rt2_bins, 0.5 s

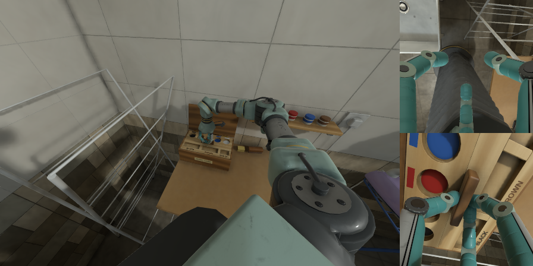R 511 -436 139, -5 -2 -100, -45 89 0, 6, tips 0 -17 146, 6 5 147, -3 8 141. L 332 299 515, 26 0 -97, 91 -34 24, 55, tips 0 35 147, 30 -18 147, -31 -18 147. Base. Head -38 42. Camera 92 -52 718, 58 -46 -67, -61 -79 0

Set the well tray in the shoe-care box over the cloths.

0 128 128 118 128 128 128 223 128 128 128 128 128 128 128 127 127 128 128 128 128 128 128 156 128 128 128 128 128 128 128 128 128 128 128 128 128 128
